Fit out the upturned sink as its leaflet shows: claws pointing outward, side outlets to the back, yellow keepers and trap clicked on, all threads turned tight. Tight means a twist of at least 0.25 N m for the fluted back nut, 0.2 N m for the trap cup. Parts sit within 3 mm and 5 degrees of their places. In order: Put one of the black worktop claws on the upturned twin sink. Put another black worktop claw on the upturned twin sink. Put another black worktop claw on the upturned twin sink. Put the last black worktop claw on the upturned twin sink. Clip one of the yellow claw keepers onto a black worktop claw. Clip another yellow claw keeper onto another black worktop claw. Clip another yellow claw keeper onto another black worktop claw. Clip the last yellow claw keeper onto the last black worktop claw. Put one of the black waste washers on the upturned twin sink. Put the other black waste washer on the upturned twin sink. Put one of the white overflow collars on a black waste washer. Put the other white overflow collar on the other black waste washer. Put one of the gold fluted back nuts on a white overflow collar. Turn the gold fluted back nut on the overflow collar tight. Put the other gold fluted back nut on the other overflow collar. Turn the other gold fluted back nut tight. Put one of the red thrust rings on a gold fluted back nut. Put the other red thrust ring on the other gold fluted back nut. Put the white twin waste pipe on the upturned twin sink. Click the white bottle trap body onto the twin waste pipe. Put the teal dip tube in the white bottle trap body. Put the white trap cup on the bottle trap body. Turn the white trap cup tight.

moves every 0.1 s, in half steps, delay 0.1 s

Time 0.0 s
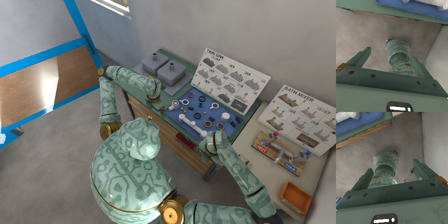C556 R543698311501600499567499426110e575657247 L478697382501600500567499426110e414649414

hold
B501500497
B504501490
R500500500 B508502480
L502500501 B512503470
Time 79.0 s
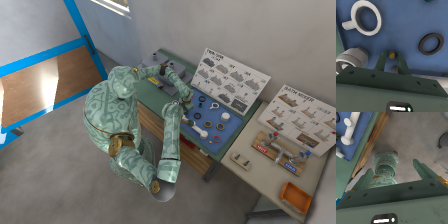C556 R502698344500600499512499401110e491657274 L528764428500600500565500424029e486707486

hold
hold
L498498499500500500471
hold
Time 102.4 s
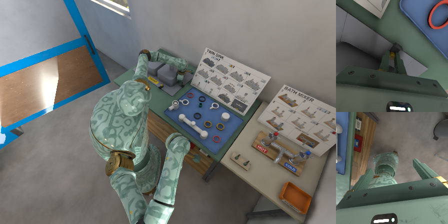C556 R506698307500600499490499400110e481657241 L523760500500600501467501406015e454685499

L498524499
L497528501
L497532501
hold
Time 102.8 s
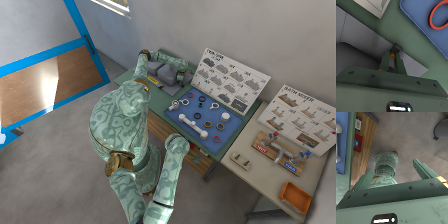C556 R505698307500600499490499400110e481657241 L523761500501600501467501406015e454685499

L497528501
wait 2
L497512501
L497500501
L497496501
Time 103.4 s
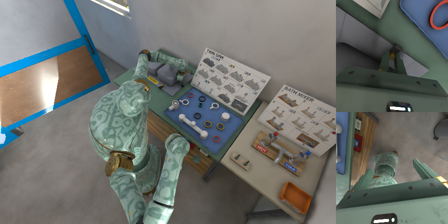C556 R506698307500600499490499400110e481657241 L523761500500600501467501406015e454685499

hold
hold
hold
L498498499500500500500
hold
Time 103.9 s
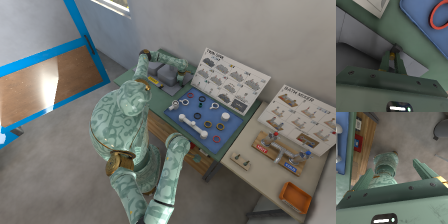C556 R506697307500600499490499400110e481657241 L523761500500600501467501406015e454685499

hold
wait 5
L498498499500500500511
hold
hold
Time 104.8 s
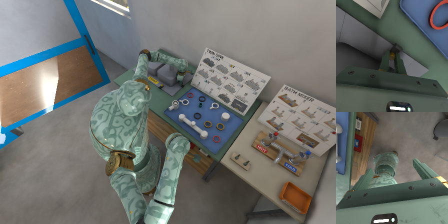C556 R506697307500600499490499400110e481657241 L523761500500600501467501406026e454685499

hold
hold
L500480500
L499450502499500502500
L499416502
